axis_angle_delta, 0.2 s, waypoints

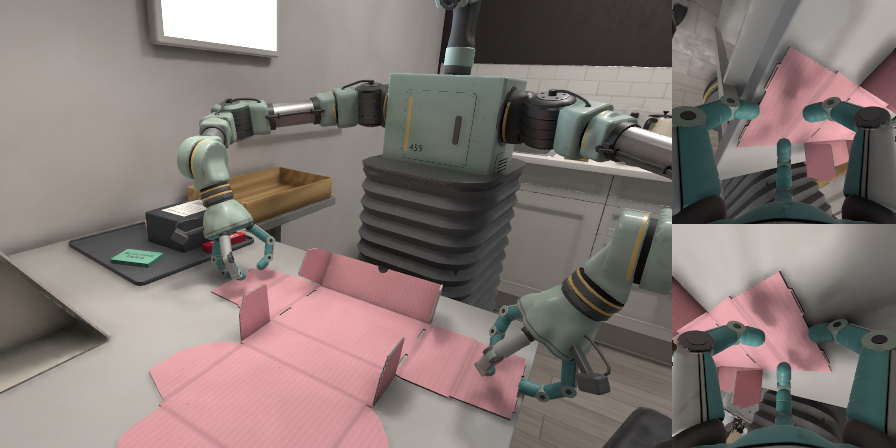R 527 -163 19, -4 45 -89, -82 -53 -23, 50, tips 0 -31 133, 32 19 134, -26 15 133. L 477 300 20, 5 -47 -88, 91 -34 23, 50, tips 0 31 133, 32 -19 134, -27 -15 133. Base. Camera 978 379 381, -76 -56 -34, -61 79 5

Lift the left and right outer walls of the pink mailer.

right position: -0.1 0.4 1.2; rotation: 0.99 0.15 0.00 7.0; gripper: 3.5; thumb: 0.0 0.1 0.0; index: -1.1 -0.6 -0.3; middle: 0.0 0.0 0.0
left position: 0.1 -0.4 1.3; rotation: -0.99 -0.15 -0.08 6.1; gripper: 3.5; thumb: 0.0 0.0 0.0; index: -1.1 0.7 -0.3; middle: 0.0 0.0 0.0
base: 0.0 0.0 0.0
